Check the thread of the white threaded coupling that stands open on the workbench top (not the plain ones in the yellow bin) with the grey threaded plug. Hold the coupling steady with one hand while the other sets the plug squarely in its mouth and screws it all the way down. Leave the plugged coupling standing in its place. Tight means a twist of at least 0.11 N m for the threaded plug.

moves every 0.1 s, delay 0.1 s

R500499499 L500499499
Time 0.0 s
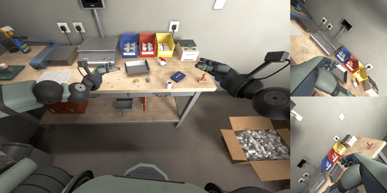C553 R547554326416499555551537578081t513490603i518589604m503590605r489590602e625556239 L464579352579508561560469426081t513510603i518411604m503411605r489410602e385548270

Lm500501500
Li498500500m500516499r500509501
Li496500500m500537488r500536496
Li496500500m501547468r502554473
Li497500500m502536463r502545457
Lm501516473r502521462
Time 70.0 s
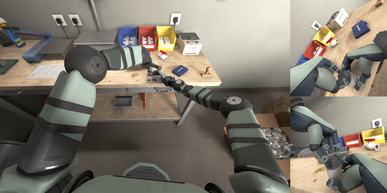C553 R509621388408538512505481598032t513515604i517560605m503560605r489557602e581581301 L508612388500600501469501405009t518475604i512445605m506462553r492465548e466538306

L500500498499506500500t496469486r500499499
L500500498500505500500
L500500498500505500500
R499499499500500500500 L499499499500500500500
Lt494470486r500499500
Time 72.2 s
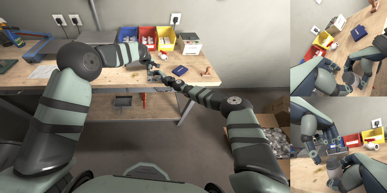C553 R510621388408538512505481598032t512515604i517560605m503560605r489557602e581581301 L508606387501600502464502407032t514491605i513430606m506463559r492466554e463535304

R509492498500502500500 L491469481511501495500
R519490497501505500500 L491476479512501495500
R530491496501507500500 L492480479513501495500
R537494496500509500500 L494487482510500496500
R540495496500509500500 L495491487507500497500
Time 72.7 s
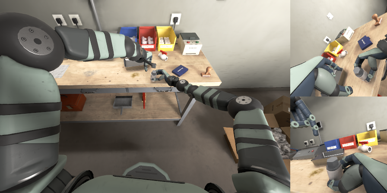C553 R521618386409538519512481597032t511516604i517560605m503560605r489558602e590577296 L508591377509597521462523411033t513492605i512430606m506464562r492466555e454519293

R539499496500509500500 L497496493504500498500
R538501497500509500500
R533502497500508500500
R528503497500507500500
R519505497500505500500
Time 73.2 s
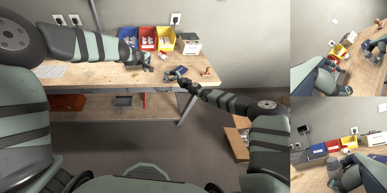C553 R537618387413537532527481594032t511516604i517560605m503560605r489558602e598575292 L503590376512595528464531412033t513492605i512430606m506464562r492466555e448517292

R511506497500503500500
R504505498t502525493r500496499
R501503499
L499499499
hold
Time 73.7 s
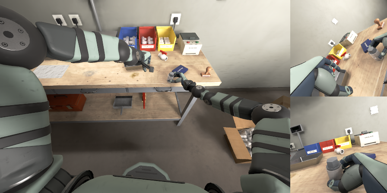C553 R543621387415537537532481593032t511516604i517560605m503560605r489558602e601576290 L503590376512595528464531412033t513492605i512430606m506464562r492466555e448517292

hold
R499500499501500499500t501515497i500492498m500496499r500498500
R499500499502500499500t500503500i500499500m500499500r500499500
Rt500499500i500501500m500501500r500501500
hold
